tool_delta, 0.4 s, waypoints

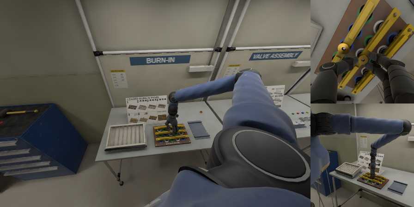R 144 822 585, 2 99 -10, 61 -9 -79, 21, tips 0 -22 175, 15 26 179, -15 18 176. Base. Camera 889, 0 64 77, 100 0 0

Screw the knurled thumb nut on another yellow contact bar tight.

R502497498501501506483t500520492i500478492m500487495 B500500500
